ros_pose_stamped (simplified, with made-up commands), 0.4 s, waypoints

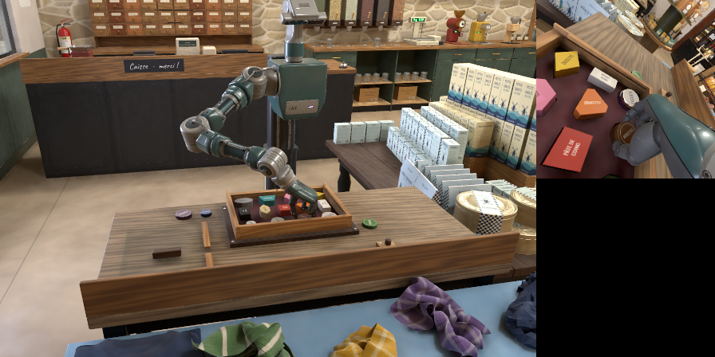R 528 -124 39, 0 0 -100, 25 97 0, 20, tips 16 22 124, 16 71 125, 6 45 63, -10 43 56, -22 42 51. Base. Camera 1646 -576 699, -88 26 -40, 28 96 1
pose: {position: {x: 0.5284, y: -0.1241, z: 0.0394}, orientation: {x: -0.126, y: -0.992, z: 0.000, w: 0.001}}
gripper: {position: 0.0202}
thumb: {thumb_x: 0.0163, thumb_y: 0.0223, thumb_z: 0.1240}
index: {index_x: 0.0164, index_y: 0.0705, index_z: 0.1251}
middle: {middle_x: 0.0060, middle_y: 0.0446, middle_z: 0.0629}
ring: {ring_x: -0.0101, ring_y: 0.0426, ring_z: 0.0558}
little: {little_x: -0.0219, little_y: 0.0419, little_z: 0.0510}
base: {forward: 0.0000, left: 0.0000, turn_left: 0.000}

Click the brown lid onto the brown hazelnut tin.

pose: {position: {x: 0.5293, y: -0.1247, z: 0.0397}, orientation: {x: -0.126, y: -0.992, z: 0.001, w: 0.002}}
gripper: {position: 0.0040}
thumb: {thumb_x: 0.0185, thumb_y: 0.0624, thumb_z: 0.1078}
index: {index_x: 0.0218, index_y: 0.0318, index_z: 0.1078}
middle: {middle_x: 0.0060, middle_y: 0.0446, middle_z: 0.0628}
ring: {ring_x: -0.0103, ring_y: 0.0429, ring_z: 0.0555}
little: {little_x: -0.0215, little_y: 0.0419, little_z: 0.0509}
base: {forward: 0.0001, left: 0.0001, turn_left: 0.000}
